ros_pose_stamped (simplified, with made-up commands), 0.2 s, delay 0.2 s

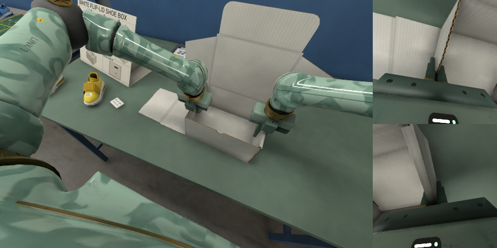R 507 -89 55, 1 -1 -100, -3 -100 1, 10. L 524 157 50, 29 -1 -96, -4 -100 0, 3. Base. Head 25 55. Camera 153 30 503, 52 24 -82, 42 -91 0
right_pose: {position: {x: 0.5072, y: -0.0895, z: 0.0545}, orientation: {x: 1.000, y: -0.016, z: 0.003, w: 0.004}}
right_gripper: {position: 0.0100}
left_pose: {position: {x: 0.5240, y: 0.1567, z: 0.0502}, orientation: {x: 0.989, y: -0.020, z: 0.145, w: 0.004}}
left_gripper: {position: 0.0026}
base: {forward: 0.0000, left: 0.0000, turn_left: 0.000}
head: {pan: 0.436, tilt: 0.960}

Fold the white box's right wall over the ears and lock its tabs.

right_pose: {position: {x: 0.5073, y: -0.0891, z: 0.0279}, orientation: {x: 1.000, y: -0.016, z: 0.000, w: 0.009}}
right_gripper: {position: 0.0085}
left_pose: {position: {x: 0.5247, y: 0.1586, z: 0.0413}, orientation: {x: 0.989, y: -0.019, z: 0.144, w: 0.007}}
left_gripper: {position: 0.0001}
base: {forward: -0.0001, left: 0.0000, turn_left: 0.000}
